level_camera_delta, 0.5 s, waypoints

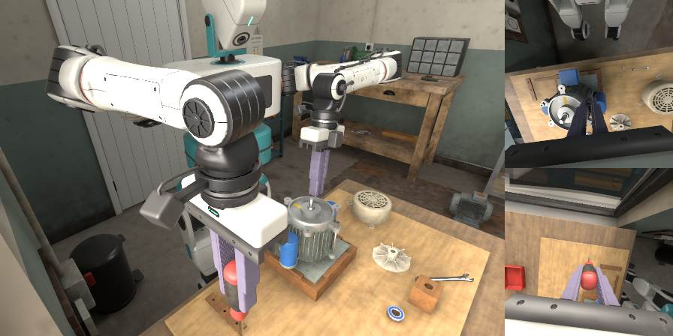R -28 336 254, 0 100 0, -70 0 71, 29. L 157 411 611, -7 98 -19, 70 18 69, 10. Base. Camera 597, -1 49 87, 100 2 0

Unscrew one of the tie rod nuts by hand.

R500499500500500500472 L501500499499500500515 B500500500
